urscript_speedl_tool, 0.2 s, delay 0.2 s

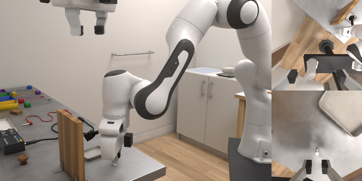R -63 417 800, -1 100 0, 20 0 98, 20. L -89 2 517, 0 100 0, 29 0 96, 80. Camera 452, 0 23 97, 100 0 0

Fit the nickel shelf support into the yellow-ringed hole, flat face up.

speedl(in_tool([0.000, 0.001, 0.020, 0.00, 0.00, -0.02]), a=5) # right
rq_move(191) # right
speedl(in_tool([0.000, 0.000, 0.000, 0.00, 0.00, 0.00]), a=5) # left
rq_move(0) # left
